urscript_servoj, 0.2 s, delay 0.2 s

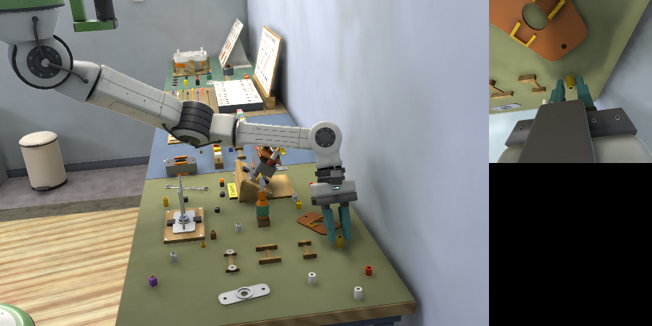R joints -24 54 61 50 -71 -76 -108, 936 -133 28, 3 -45 -89, 100 7 0, 26. Torso joints 435. Base. Camera 658 -991 608, 8 91 -40, 99 -11 -6
servoj([-0.4261, 0.9437, 1.0687, 0.8740, -1.2395, -1.3325, -1.8795])
rq_move(186)
set_torso([0.435])
set_base([0.000, 0.000, 0.0000])

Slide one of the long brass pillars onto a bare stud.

rq_move(255)
